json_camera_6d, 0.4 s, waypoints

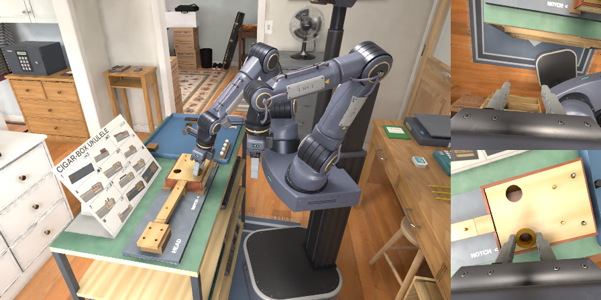R -109 77 1180, -23 78 58, 37 -48 80, 38. L 90 52 869, 2 86 51, 16 -51 85, 58. Base. Camera 1606, -2 -86 -51
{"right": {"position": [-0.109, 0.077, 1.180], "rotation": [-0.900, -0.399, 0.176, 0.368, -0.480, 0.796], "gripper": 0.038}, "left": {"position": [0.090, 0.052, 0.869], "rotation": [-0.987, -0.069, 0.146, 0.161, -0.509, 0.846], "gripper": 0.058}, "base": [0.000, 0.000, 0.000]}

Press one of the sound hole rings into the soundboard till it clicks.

{"right": {"position": [-0.106, 0.080, 1.181], "rotation": [-0.899, -0.403, 0.173, 0.369, -0.481, 0.795], "gripper": 0.028}, "left": {"position": [0.089, 0.052, 0.869], "rotation": [-0.987, -0.070, 0.146, 0.161, -0.508, 0.846], "gripper": 0.058}, "base": [0.000, 0.000, 0.000]}
